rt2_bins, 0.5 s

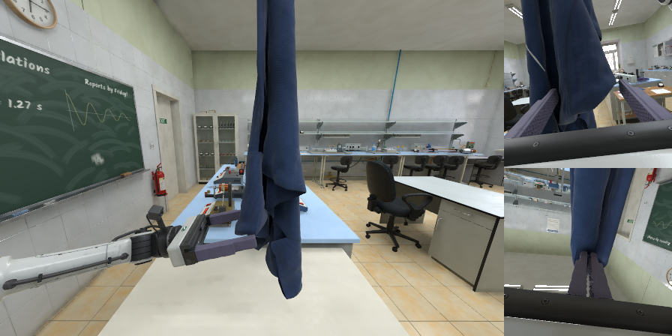R 541 -48 1700, 99 17 0, -17 99 0, 5. L 521 5 1202, 3 -98 20, -100 -3 0, 113. Base. Head 0 12. Camera 163 0 1417, 98 0 -21, 0 -100 0

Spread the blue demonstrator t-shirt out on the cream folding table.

0 128 128 128 128 128 128 249 128 126 128 126 128 128 30 128 128 128 128 128
